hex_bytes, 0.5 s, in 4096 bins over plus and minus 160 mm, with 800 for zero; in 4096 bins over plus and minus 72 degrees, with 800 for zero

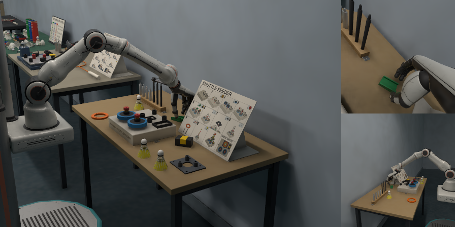R 56 828 2255, 0 100 0, 64 0 76, 50, tips 21 31 176, 34 102 178, 9 103 178, -14 57 94, -31 56 85. Base. Camera 875, 0 35 94, 100 0 0

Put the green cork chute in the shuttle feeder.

80B8078F4800800800CF07FF8A280080075D80080074F801800800800800800800800800800
